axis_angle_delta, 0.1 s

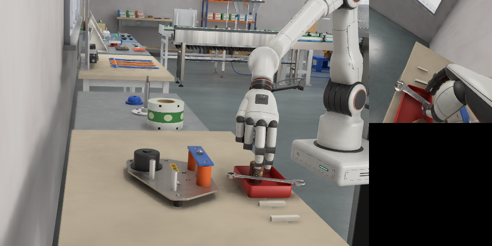R 520 293 937, 3 6 -100, 48 88 6, 33, tips 22 36 176, 33 90 178, 9 91 178, -14 57 94, -30 55 84. Base. Camera 1187 1467 1347, -34 -91 -23, -94 33 6

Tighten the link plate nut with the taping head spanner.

position: 0.0 -0.1 -0.1; rotation: -0.09 0.06 -0.99 0.3; gripper: 2.8; thumb: 0.0 0.4 0.0; index: 0.1 0.1 0.0; middle: 0.0 0.0 0.1; ring: 0.0 -0.1 0.0; little: 0.0 0.0 0.1
base: 0.0 0.0 0.0
